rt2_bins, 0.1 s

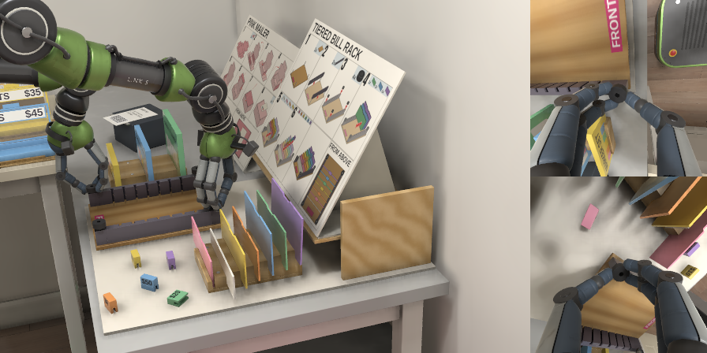R 615 -43 62, -17 -16 -97, -70 -68 23, 13, tips 0 -15 144, 12 15 146, -12 15 146. L 393 136 59, 21 -5 -98, -95 22 -22, 11, tips 0 16 144, 12 -16 147, -12 -7 145. Base. Camera 352 -1324 691, 25 88 -41, 95 -29 -5

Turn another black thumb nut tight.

0 128 128 128 128 126 122 255 128 128 128 128 128 128 128 128 128 128 128 128 128 128 128 255 128 128 128 128 128 128 128 128 128 128 128 128
